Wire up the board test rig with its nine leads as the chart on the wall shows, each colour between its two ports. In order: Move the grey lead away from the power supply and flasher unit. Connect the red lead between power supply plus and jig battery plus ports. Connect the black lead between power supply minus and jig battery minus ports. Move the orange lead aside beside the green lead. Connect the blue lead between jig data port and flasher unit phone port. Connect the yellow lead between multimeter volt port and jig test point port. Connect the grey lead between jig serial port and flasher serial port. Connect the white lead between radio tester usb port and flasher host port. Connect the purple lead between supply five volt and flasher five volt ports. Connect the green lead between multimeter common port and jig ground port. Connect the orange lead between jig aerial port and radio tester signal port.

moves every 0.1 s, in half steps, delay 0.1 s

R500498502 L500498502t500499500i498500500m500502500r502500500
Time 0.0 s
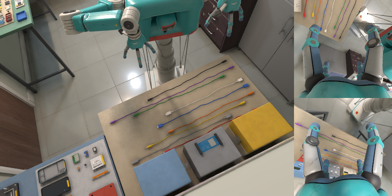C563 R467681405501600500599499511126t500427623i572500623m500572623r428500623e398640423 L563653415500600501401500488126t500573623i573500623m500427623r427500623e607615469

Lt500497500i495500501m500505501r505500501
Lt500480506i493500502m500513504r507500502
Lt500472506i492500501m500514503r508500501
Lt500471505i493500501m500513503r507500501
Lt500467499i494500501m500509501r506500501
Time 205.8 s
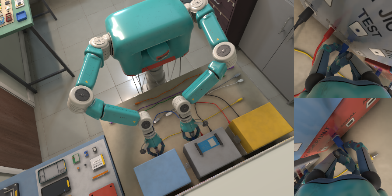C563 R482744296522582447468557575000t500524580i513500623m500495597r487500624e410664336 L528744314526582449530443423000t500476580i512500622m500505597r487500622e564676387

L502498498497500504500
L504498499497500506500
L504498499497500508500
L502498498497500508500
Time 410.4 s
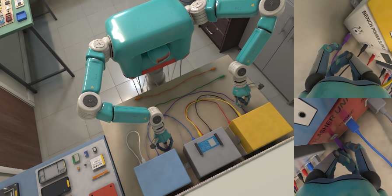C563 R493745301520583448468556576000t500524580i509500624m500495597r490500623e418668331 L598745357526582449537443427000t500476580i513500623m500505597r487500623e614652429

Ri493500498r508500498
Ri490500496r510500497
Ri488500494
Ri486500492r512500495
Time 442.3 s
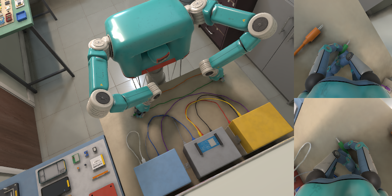C563 R452750353446582478575558531000t500524580i512500620m500495597r492500620e430667332 L579752408553581524575442533000t500476580i510500621m500505597r491500621e602658407

R502486500 L498486498
R502476500 L498476500
R501472504 L495474503
R501482504 L498482502r514500491
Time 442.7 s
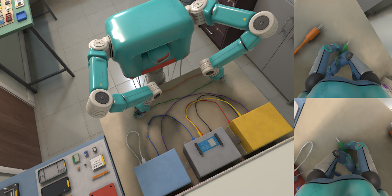C563 R452749353447582478576558531000t500524580i512500621m500495597r493500620e430665332 L579750407553582523575442533000t500476580i510500621m500505597r491500621e602656408

R500494500i487500493
hold
L498498502
R501494504 L498494502
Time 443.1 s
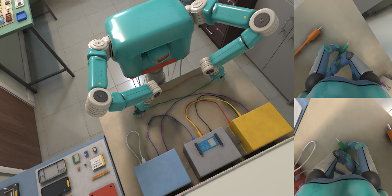C563 R453746353447582478576557531000t500524580i512500621m500495597r493500620e429664332 L579747407553582523575443533000t500476579i510500621m500505597r491500621e602654409

R511478506500494500500 L498478498500502500500
R523458510500488500500 L497460491500506500500
R541446508500478500500 L501448482500514500500
R556442504500470500500 L504446474500522500500
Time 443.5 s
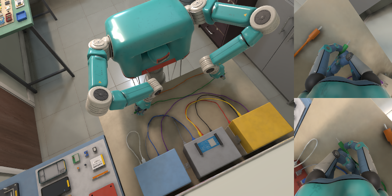C563 R455742354448582476574557534000t500524579i512500621m500495597r493500620e431661333 L579743406553582522576443531000t500476580i510500621m500505597r491500621e602651410

R564444502500468500500 L507450469500528500500
R564446502500466500500 L509452465500530500500e496462524
R565450500498466500500 L511456465500530500500e500464526
R563456499498466500500 L509460469500530498500
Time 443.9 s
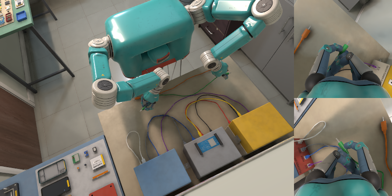C563 R469730354455582464564557552000t500524580i512500621m500495597r493500620e439653337 L580732399556582511581443516000t500476580i510500621m500505597r491500621e601642415

R563466497500466500500 L506468471498532498500
R561476495500466500500 L506474471498532500500
R559480495500466500500 L506478471500532500500
R559482495498466500500 L506480473500534500500
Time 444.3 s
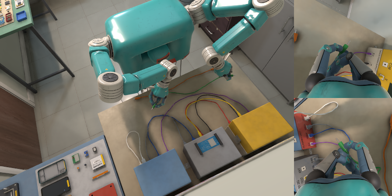C563 R483722353466582454548557566000t500524580i512500621m500495597r493500620e447649341 L582725391557582497582443496000t500476580i510500621m500505597r491500621e602637420

R559484495498466498500 L504482472500534500500
R559484497500466498500 L504482472500534500500
R557482495500466500500e518492513 L506482473500534500500
R560484493500466500500e520490515 L506482473498534500500
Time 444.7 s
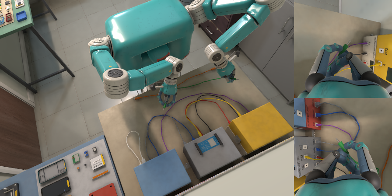C563 R497719351479582447530557576000t500524580i512500621m500495597r493500620e452648344 L584721384555582483578443475000t500476580i510500621m500505597r491500621e604636425

R560490491500466500500 L506486475498534500500
R557496486500466500500 L506492473500534500500
R555502482500468498500 L508498471500534500500
R556508478498468498500 L508502471500534500500
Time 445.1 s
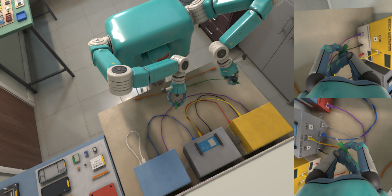C563 R510717349493582443508557582000t500524580i512500621m500495597r493500620e455647346 L585719378548582469569443456000t500476579i510500621m500505597r491500621e607636431

R556512478498468500500 L508504473500534500500e509506518
R554512478500468500500 L508504473500534500500
R554510476500468498500 L506504471498534500500
R555512474500470498500 L509504469500534500500
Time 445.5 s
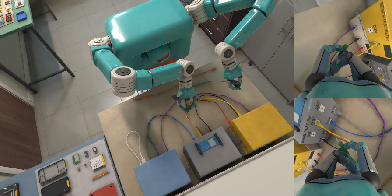C563 R524720344508582443488557581000t500524579i512500621m500495597r493500620e458651346 L587720371538582457555443439000t500476580i510500621m500505597r491500621e610637436

R556516462500472500500 L515508456500530500500
R556516450500476500500 L521512442500528502500
R545518446502484500500 L523512441502522502500
R534514449502492500500 L522510447502514500500
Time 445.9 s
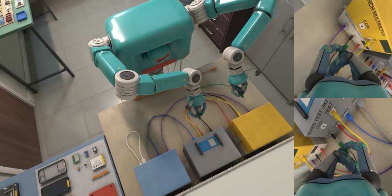C563 R537723335519582447472557577000t500524580i512500621m500495597r493500620e460657346 L590723360527582450539443428000t500476580i510500621m500505597r491500621e612640436

R524510461502496500500 L516508460502508500500
R516506474500496500500 L510504473500506500500
R508502487 L506500487
hold
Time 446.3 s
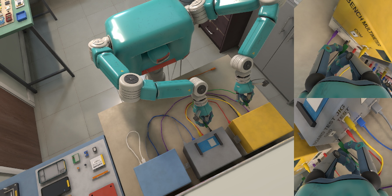C563 R543726326521583449467555577000t500524580i512500621m500495597r493500620e462662346 L594725351522583449533444424000t500476580i510500621m500505597r491500621e611642432

hold
hold
hold
hold
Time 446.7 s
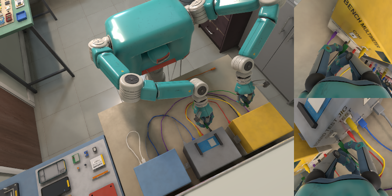C563 R543727325522583449467556576000t500524580i512500621m500495597r493500620e463662346 L594725350522583449533444424000t500476580i510500621m500505597r491500621e611642432

hold
R500496498500502500500 L501498496
R503496494500504500500 L503498490500502500500
R505498495 L506498489
R505498493500502500500 L506498489500502500500
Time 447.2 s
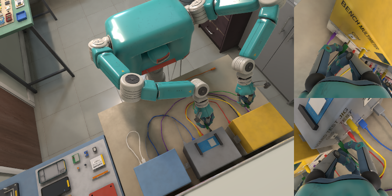C563 R544727324521583448469556577000t500524580i512500621m500495597r493500620e463663346 L595726349522583448532444424000t500476579i510500621m500505597r491500621e611642431

R505498495 L503498490
R503496496 L503498492
R500496498 L503496494
R500498498 L501496496
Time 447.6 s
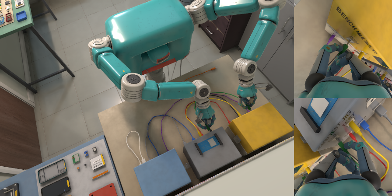C563 R545727323520583448469556577000t500524579i512500621m500495597r493500620e464664347 L596726347522583448532444424000t500476580i510500621m500505597r491500621e610643429

hold
hold
R500496502
hold
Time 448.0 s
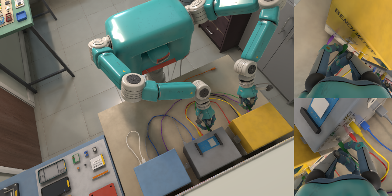C563 R545727322521583448469556577000t500524580i512500621m500495597r493500620e464664347 L596726346522583448532444424000t500476580i510500621m500505597r491500621e610643429

hold
hold
hold
R500496498 L500498498
R501498494500502500500 L503498494500502500500e495494495
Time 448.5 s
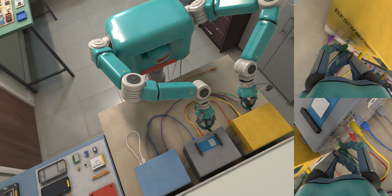C563 R545727322521583448469556577000t500524579i512500621m500495597r493500620e464664347 L596726346522583448532444424000t500476580i510500621m500505597r491500621e610643429

R503498494500504500500 L505496495500506500500
R503498496500506500500
R501496494500498500500 L501496494498496500500
R497496493500490500500 L499498494498490500500
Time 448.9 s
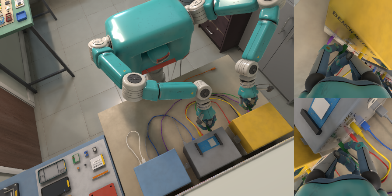C563 R545727322519583448471555578000t500524580i512500621m500495597r493500620e465665348 L597726345520583448530444423000t500476580i510500621m500505597r491500621e610642429

R499498494500498500500 L501498494500498500500
R505498495500508500500 L505498497500508500500
R503498496498502500500 L505498497500502500500
R497496493498492500500 L501498496500492500500
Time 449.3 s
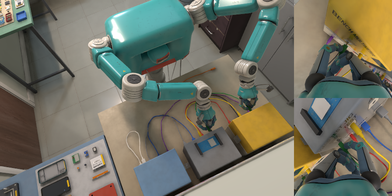C563 R545727322519584449470555578000t500524580i512500621m500495597r493500620e465665348 L596726345521583448531444423000t500476580i510500620m500505597r490500621e610642428

R497498493500498500500 L499496494498498500500
R503498496500506500500 L505496497498508500500
L504498499500506500500
R501496496500500500500 L500498500500498500500
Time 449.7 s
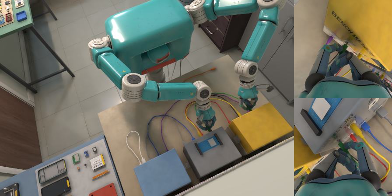C563 R545727321520583448469555578000t500524580i512500621m500495597r493500620e465665347 L597726345521583448531444423000t500476580i510500620m500505597r490500621e610642428

R497496495
hold
L500498500
hold
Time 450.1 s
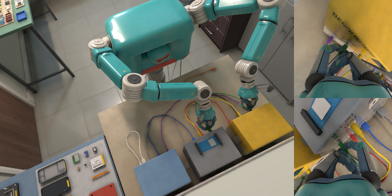C563 R545727321520584449469555578000t500524580i512500621m500495597r493500620e465665347 L597726345521583448532444424000t500476579i510500620m500505597r490500621e610642428

hold
hold
Li507500500r493500500
hold
Li507500499r493500499
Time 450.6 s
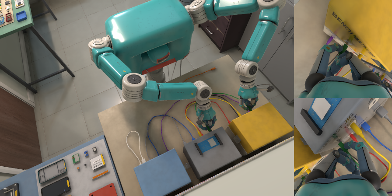C563 R545727321520584449469555578000t500524579i512500621m500495597r493500620e465665347 L597726345521583448532444424000t500476580i510500620m500505597r490500621e610642428

Li508500499r492500499
Li504500501r496500501
Li501500503r499500503
Li497500502r503500502
